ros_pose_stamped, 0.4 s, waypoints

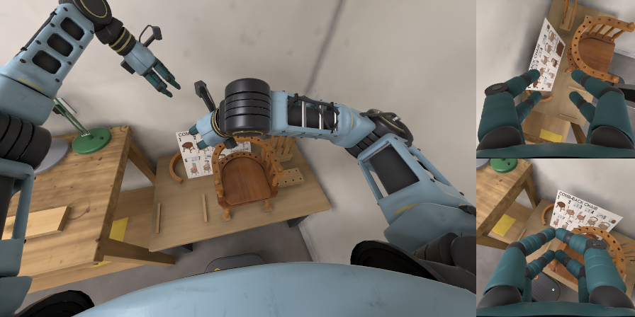R 432 33 591, 58 38 -73, 55 -84 0, 0, tips 19 -7 130, 19 7 130, -19 5 130, -19 -8 130. L 640 141 618, 18 -45 -88, -93 -37 0, 42, tips 18 29 131, 19 -29 131, -19 -29 131, -19 29 131. Base. Head -8 54. Camera 118 -10 896, 58 -8 -81, -14 -99 0
right_pose: {position: {x: 0.4316, y: 0.0328, z: 0.5906}, orientation: {x: -0.890, y: -0.265, z: -0.355, w: 0.105}}
right_gripper: {position: 0.0000}
right_thumb: {thumb_x: 0.0186, thumb_y: -0.0066, thumb_z: 0.1303}
right_index: {index_x: 0.0186, index_y: 0.0066, index_z: 0.1302}
right_middle: {middle_x: -0.0186, middle_y: 0.0053, middle_z: 0.1304}
right_ring: {ring_x: -0.0186, ring_y: -0.0079, ring_z: 0.1299}
left_pose: {position: {x: 0.6399, y: 0.1407, z: 0.6185}, orientation: {x: 0.801, y: -0.545, z: 0.206, w: 0.139}}
left_gripper: {position: 0.0420}
left_thumb: {thumb_x: 0.0185, thumb_y: 0.0290, thumb_z: 0.1310}
left_index: {index_x: 0.0186, index_y: -0.0292, index_z: 0.1309}
left_middle: {middle_x: -0.0186, middle_y: -0.0293, middle_z: 0.1308}
left_ring: {ring_x: -0.0186, ring_y: 0.0290, ring_z: 0.1310}
base: {forward: 0.0000, left: 0.0000, turn_left: 0.000}
head: {pan: -0.140, tilt: 0.948}

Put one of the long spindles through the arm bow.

right_pose: {position: {x: 0.4388, y: 0.0333, z: 0.5879}, orientation: {x: -0.891, y: -0.265, z: -0.353, w: 0.106}}
right_gripper: {position: 0.0004}
right_thumb: {thumb_x: 0.0186, thumb_y: -0.0047, thumb_z: 0.1295}
right_index: {index_x: 0.0186, index_y: 0.0032, index_z: 0.1286}
right_middle: {middle_x: -0.0186, middle_y: 0.0026, middle_z: 0.1295}
right_ring: {ring_x: -0.0186, ring_y: -0.0049, ring_z: 0.1289}
left_pose: {position: {x: 0.6476, y: 0.1413, z: 0.6146}, orientation: {x: 0.801, y: -0.545, z: 0.203, w: 0.141}}
left_gripper: {position: 0.0422}
left_thumb: {thumb_x: 0.0185, thumb_y: 0.0298, thumb_z: 0.1310}
left_index: {index_x: 0.0186, index_y: -0.0297, index_z: 0.1308}
left_middle: {middle_x: -0.0186, middle_y: -0.0298, middle_z: 0.1308}
left_ring: {ring_x: -0.0186, ring_y: 0.0291, ring_z: 0.1309}
base: {forward: 0.0753, left: 0.0059, turn_left: 0.000}
